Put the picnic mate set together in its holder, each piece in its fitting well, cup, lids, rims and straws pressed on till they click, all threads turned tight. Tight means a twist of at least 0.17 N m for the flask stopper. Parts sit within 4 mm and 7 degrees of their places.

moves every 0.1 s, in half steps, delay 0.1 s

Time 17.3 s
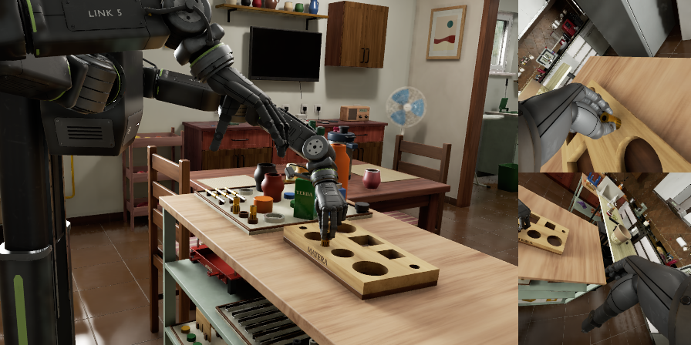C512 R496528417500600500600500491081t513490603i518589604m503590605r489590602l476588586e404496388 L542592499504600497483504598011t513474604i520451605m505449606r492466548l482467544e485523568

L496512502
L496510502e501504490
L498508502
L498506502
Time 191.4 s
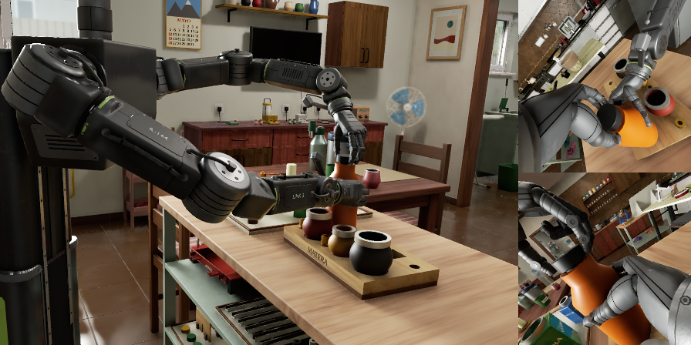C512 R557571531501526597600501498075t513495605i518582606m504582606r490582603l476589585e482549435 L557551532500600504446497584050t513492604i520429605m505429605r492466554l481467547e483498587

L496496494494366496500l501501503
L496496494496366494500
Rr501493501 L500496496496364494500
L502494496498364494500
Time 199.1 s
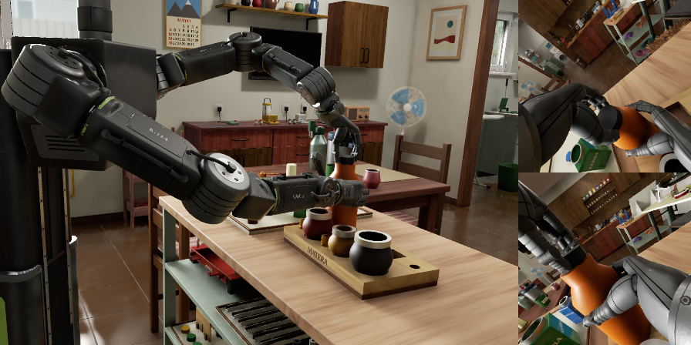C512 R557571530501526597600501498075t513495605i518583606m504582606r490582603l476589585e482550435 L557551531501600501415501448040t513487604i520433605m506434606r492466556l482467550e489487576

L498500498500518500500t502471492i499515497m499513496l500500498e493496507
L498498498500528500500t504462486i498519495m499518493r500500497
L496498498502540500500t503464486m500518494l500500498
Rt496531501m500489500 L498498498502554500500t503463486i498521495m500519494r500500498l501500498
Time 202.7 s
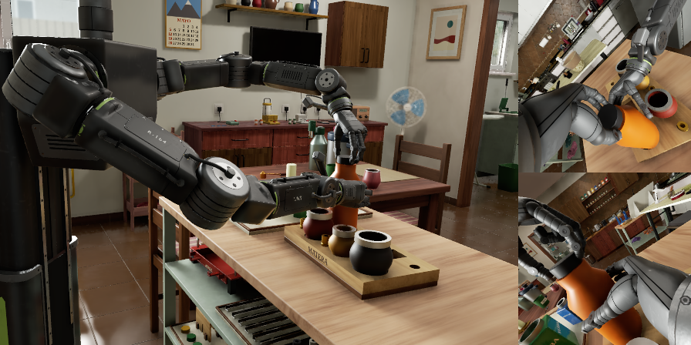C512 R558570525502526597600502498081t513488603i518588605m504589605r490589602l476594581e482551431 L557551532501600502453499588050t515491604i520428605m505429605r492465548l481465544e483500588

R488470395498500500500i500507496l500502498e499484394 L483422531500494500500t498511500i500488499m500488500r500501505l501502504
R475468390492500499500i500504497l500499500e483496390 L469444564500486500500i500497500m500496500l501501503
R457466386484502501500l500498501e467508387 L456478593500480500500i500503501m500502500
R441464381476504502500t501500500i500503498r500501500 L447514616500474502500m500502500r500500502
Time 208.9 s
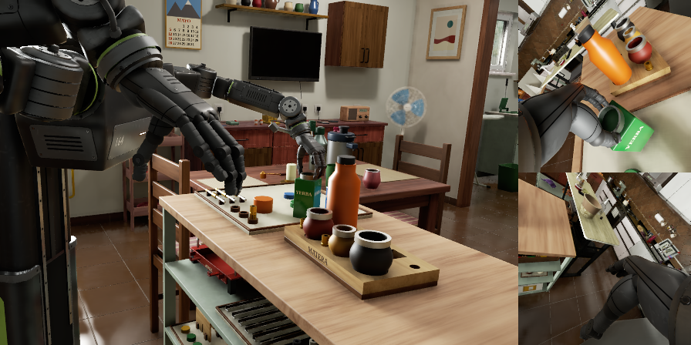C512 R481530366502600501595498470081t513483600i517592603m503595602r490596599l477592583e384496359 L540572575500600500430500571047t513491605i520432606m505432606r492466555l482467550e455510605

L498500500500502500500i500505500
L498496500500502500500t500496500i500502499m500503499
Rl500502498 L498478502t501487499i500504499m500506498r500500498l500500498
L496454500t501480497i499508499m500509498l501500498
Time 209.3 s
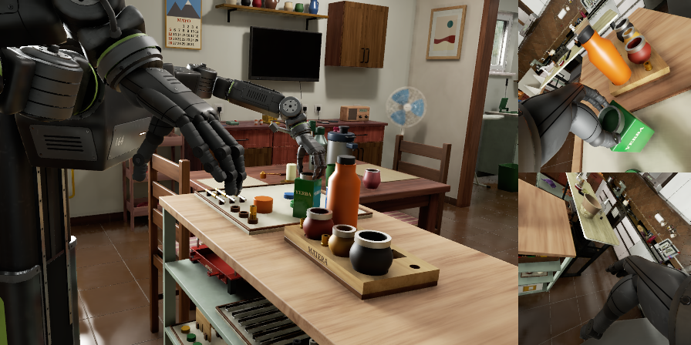C512 R481530366502600501595498470081t513483600i517592603m503595602r490596599l477591584e384497359 L540572575500600500431500572045t512491605i520434605m505433605r492466555l482467550e455510604

Ri500503498 L493420491t501479497i499509499m500509498r500500497
Ri500503498 L486394479500496500500t501479497i499511499m500510498l501499498
Ri500503498 L474378454500490500500i499512498m500511497r500500498l501500498
L461378431500482502500r500500498
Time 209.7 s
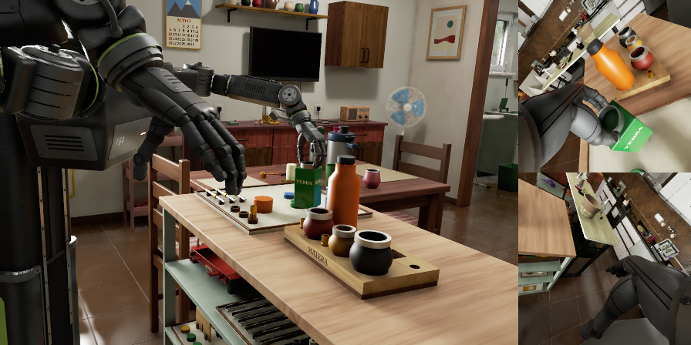C512 R481530366502600501595498470081t513483600i517592603m503595602r490596599l477590584e384496359 L539559572500600500430500571042t513489605i520434606m505433605r492466552l483467547e452508606

L453388408500476504500m500511498r500500498l500500498
L451398392498470504500
L455406380498466504500t502479496m500510498r500500498l500500498
L462412375496464504500
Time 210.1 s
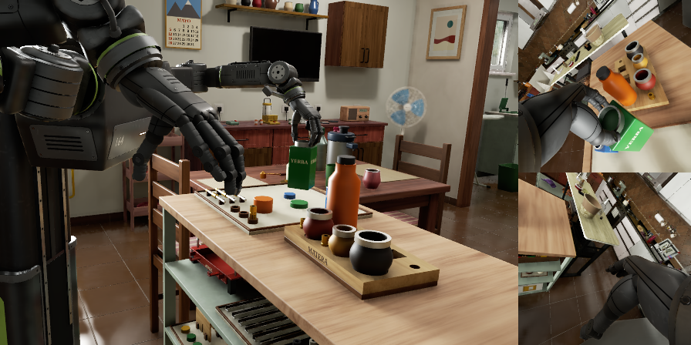C512 R481530366502600501595498470081t513483600i517591603m503595602r490596599l477591584e384496359 L533545560498600500422499563042t512489605i520435605m505434605r492466550l482467545e449508606

L476414370496460506500i499510498r500500498l500500498e554456480
L490416369496456506500
L514418371496452506500
L536422376494450505500
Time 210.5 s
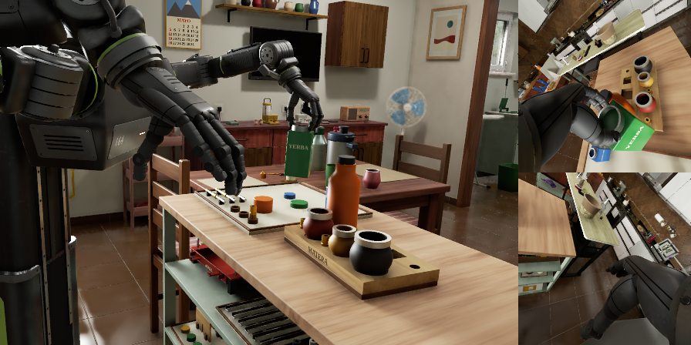C512 R481530366502600501595498470081t513483600i517592603m503595602r490596599l477591584e384496359 L529532540496600498411497545042t513489605i520435605m505434605r492466548l482467544e456503604

L565428387494448505500r500499499l500499500
L589436397492448503500e610414405
L611454413494450504500e601418396
L626472430494452502500e593434391
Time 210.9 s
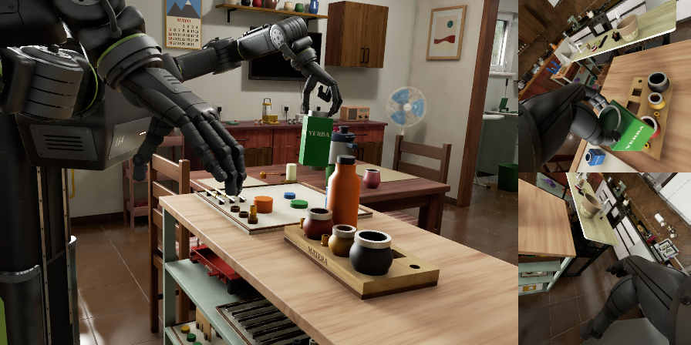C512 R481530366502600501595498470081t513483600i517592603m503595602r490596599l477591583e384496359 L542521521493600493402494517042t513489605i520435605m505434605r492466548l482466543e477487589

Ri501503498 L635500447494456502500r499499499l500499499e587462395
Ri501503498 L634530461494462500500e580490402
Ri500503498 L618570475496468500500e569516419
L595604486496476498500
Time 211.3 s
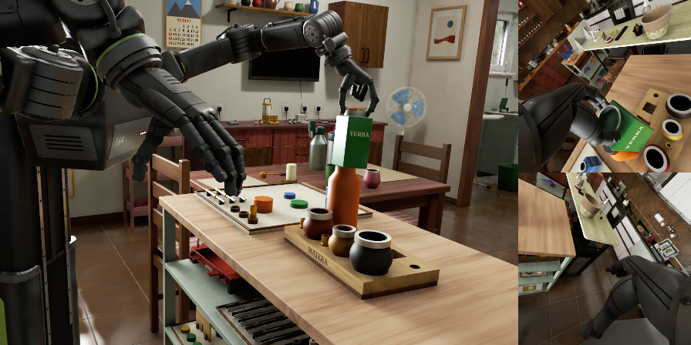C512 R481530365502600501595498470081t513483600i518591603m503595602r490596599l477592583e384496359 L562523513493599489400493496042t513489605i520434605m505434605r491465547l482465543e490483573

Rl499503498 L567630495498484498500
L540644499498490498500
L522648504
Rl500500499 L508642505
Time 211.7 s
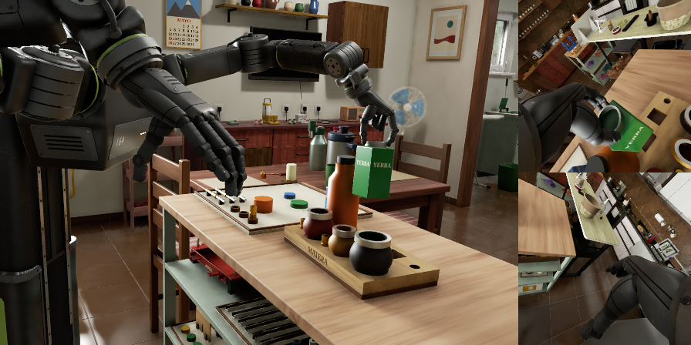C512 R481530365502600501595498470081t513483600i517591603m503595602r490596599l476594581e384496359 L571543511495599488401493489042t513489605i520434605m505434605r491465547l481465542e496491568

Rl500499500 L502624506
L498600506
L498566504
Rl500500501 L498538504
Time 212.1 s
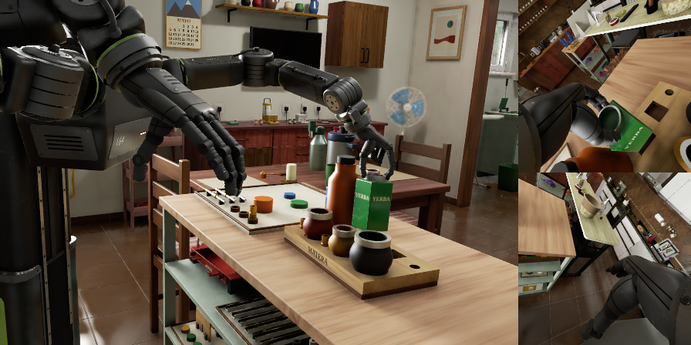C512 R481530365502600501595498470081t513483600i517591603m503595602r490596599l476593581e384496359 L571559512495599488401493489042t513489605i520434605m505434605r491465547l481465543e497498568

hold
L498506502
hold
hold
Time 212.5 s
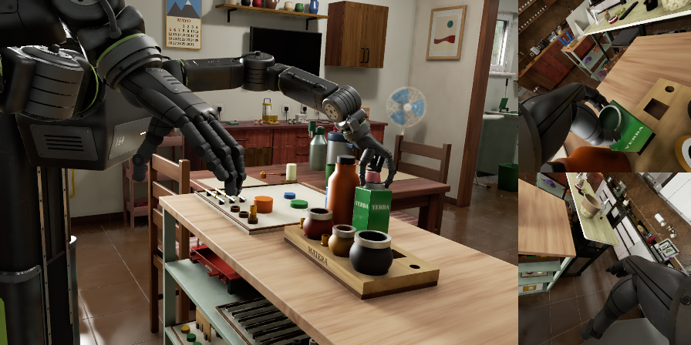C512 R481530365502600501595498470081t513483600i517592603m503595602r490596599l476593582e384496359 L571563512495599488401494489042t513489605i520434605m505434605r491465547l481465542e498501568

hold
Ri501503498
Ri501503498
Ri501503498
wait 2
Ri500504497
Ri500504497 L496498502
Ri500504497 L492498499498502500500
Ri500503498 L488500499498506500500
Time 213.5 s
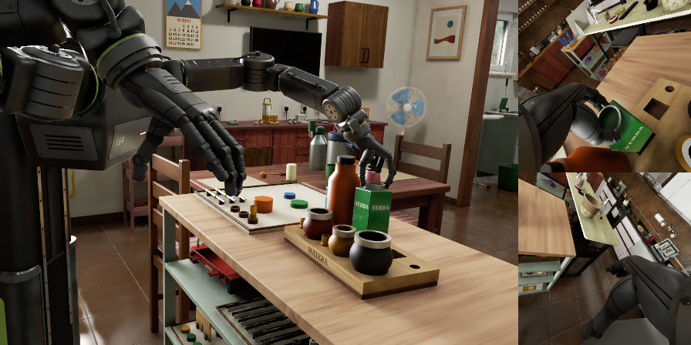C512 R481530365502600501595498470081t513483600i518592603m503595602r490596599l476593582e384496359 L571563512495599488401494489042t513489605i520434605m505434605r491465547l481465542e498501568

Ri500503498 L486502497498506498500
Ri500503498 L490504501
Ri500503498 L494506504
Ri500503498 L499506508500502500500
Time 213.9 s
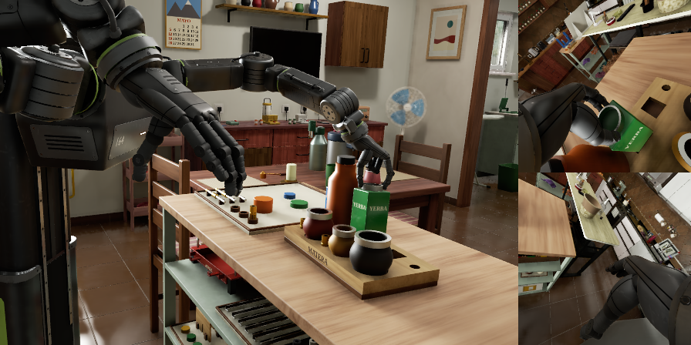C512 R481530365502600501595498470081t513483600i518592603m503595602r490596599l476593582e384496359 L570563511495599487401494491042t513489605i520434605m505434605r491465547l481465542e497501569

Ri500503498 L499506508
Ri500503498 L501506510
Ri500503498 L501506510
Ri500503498 L501506510e502498496
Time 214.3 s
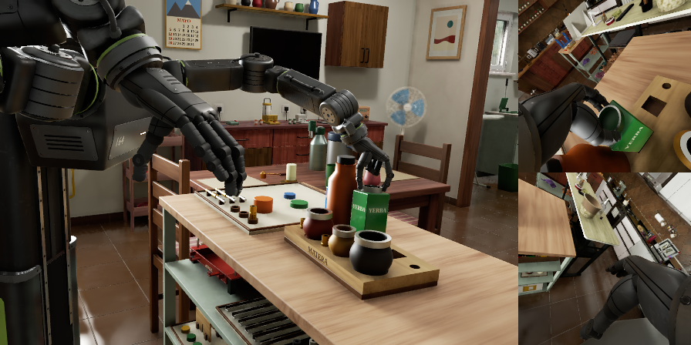C512 R481530365502600501595499470081t513483600i517592603m503595602r490596599l476593582e384496359 L570565512495599488400494492042t513489605i520434605m505434605r491465547l481465542e497502569

L499506510
L500506506
L498508500502500498500
L496508496504500496500
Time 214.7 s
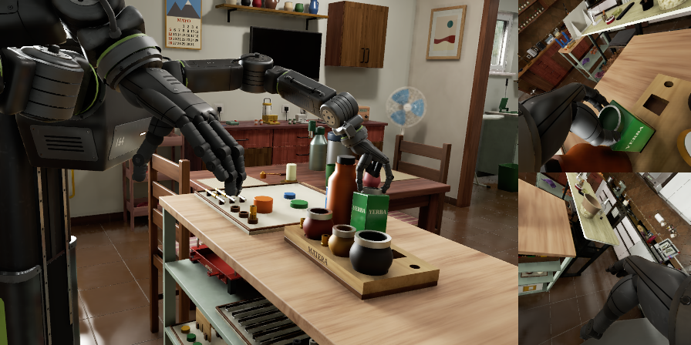C512 R481530365502600501595498470081t513483600i517591603m503595602r490596599l476593582e384497359 L570566514495599488401494492042t513489605i520434605m505434605r491465547l481465542e497502570

L493506491508500497500
L493504487508500497500
L493504485508500497500
L493504485508500495500
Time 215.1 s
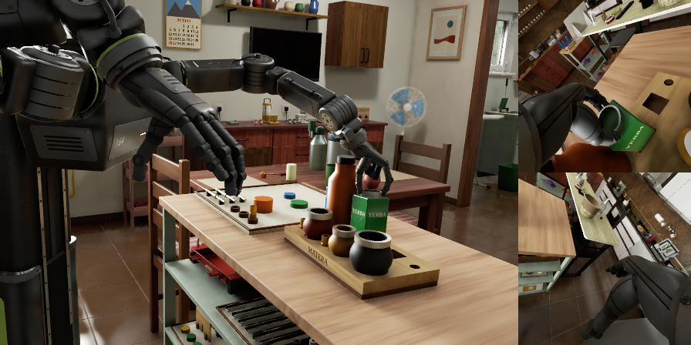C512 R481530365502600501595498470081t513483600i517591603m503595602r490596599l476593582e384497359 L570568512497600491400496492042t513489605i520434605m505434605r491465547l481465542e498502568

L491504487508500495500
Ri500504497 L493506487508500497500
Ri500504497 L493508489506500496500
Ri500503497 L495510492506500498500
